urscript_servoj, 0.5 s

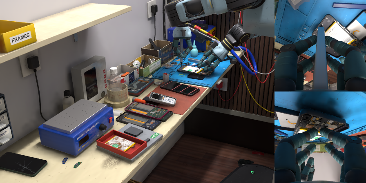R joints 18 44 -70 123 4 -49 -49, 379 -23 41, 54 47 -70, -66 75 0, 3, tips 17 -12 129, 19 7 127, -19 17 131, -19 -16 131. L joints 70 1 -85 59 -108 95 -72, 481 4 85, -13 15 -98, -64 -76 -3, 7, tips 18 12 131, 19 -11 131, -19 -3 129, -19 7 131. Torso joints 690. Base. Camera -528 1255 645, 66 -62 -42, -70 -71 -5
servoj([0.3194, 0.7633, -1.2139, 2.1460, 0.0643, -0.8606, -0.8599]) # right
rq_move(249) # right
set_thumb([0.017, -0.012, 0.129]) # right
set_index([0.019, 0.007, 0.127]) # right
set_middle([-0.019, 0.017, 0.131]) # right
set_ring([-0.019, -0.016, 0.131]) # right
servoj([1.2152, 0.0187, -1.4787, 1.0276, -1.8859, 1.6561, -1.2558]) # left
rq_move(239) # left
set_thumb([0.018, 0.012, 0.131]) # left
set_index([0.019, -0.011, 0.131]) # left
set_middle([-0.019, -0.003, 0.129]) # left
set_ring([-0.019, 0.007, 0.131]) # left
set_torso([0.690])
set_base([0.000, 0.000, 0.0000])

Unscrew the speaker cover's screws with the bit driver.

servoj([0.3156, 0.7574, -1.2177, 2.1184, 0.0624, -0.8413, -0.8589]) # right
rq_move(214) # right
set_thumb([0.018, -0.017, 0.131]) # right
set_index([0.019, 0.017, 0.131]) # right
set_middle([-0.019, 0.016, 0.131]) # right
servoj([1.2946, 0.0899, -1.6367, 1.2160, -1.9759, 1.5068, -2.4148]) # left
rq_move(255) # left
set_thumb([0.018, -0.003, 0.124]) # left
set_index([0.020, 0.013, 0.118]) # left
set_middle([-0.019, 0.015, 0.118]) # left
set_ring([-0.019, -0.015, 0.118]) # left
